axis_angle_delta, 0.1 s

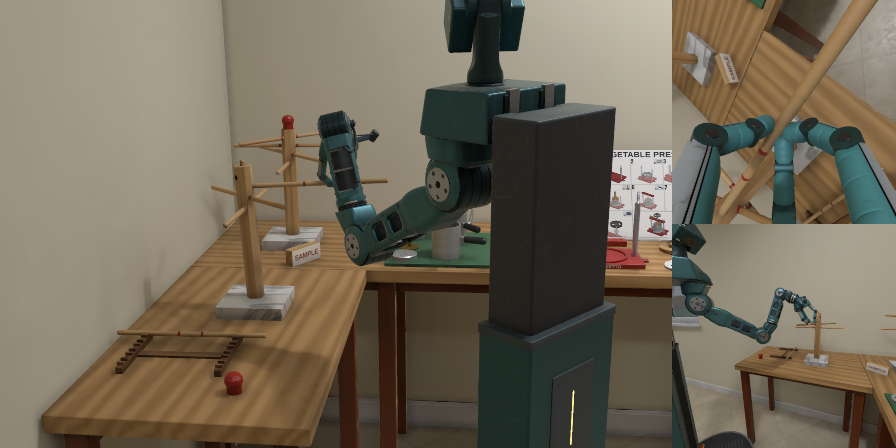R 624 -166 337, 40 -31 -86, -57 65 -50, 5, tips 0 -18 152, 6 4 148, -6 4 148. Base. Camera -896 1084 778, 75 -61 -27, -64 -77 -3

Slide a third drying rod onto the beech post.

position: 1.9 1.8 -0.1; rotation: 0.25 -0.78 0.57 0.4; gripper: 0.0; thumb: 0.0 1.8 -0.9; index: -1.1 -0.7 -0.8; middle: 1.2 -0.7 -0.8
base: 0.0 0.0 0.0
